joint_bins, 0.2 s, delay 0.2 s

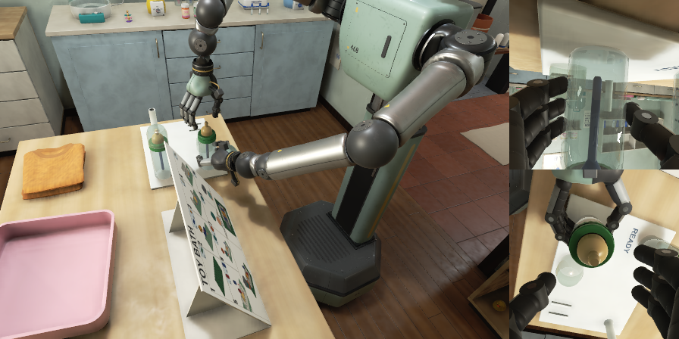R joints 109 28 -114 89 -71 15 135, 597 -156 1003, 6 5 -100, 96 28 7, 76, tips 0 -48 145, 23 46 146, 0 47 146, -23 46 147. L joints 76 19 -122 78 10 12 -13, 591 -131 869, 19 -88 -44, 98 22 -1, 53, tips 0 37 145, 23 -32 146, 0 -34 146, -23 -33 146. Torso joints 767. Base. Camera 867 671 1569, -37 -64 -67, -89 45 6

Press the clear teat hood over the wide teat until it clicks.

113 175 140 154 157 108 155 155 128 128 128 128 128 128 128 128 128 128 128 128 128 128 128 128 128 128 128 76 128 128 128 128 128 128 128 128 128 128 128 128 128 128 128 128
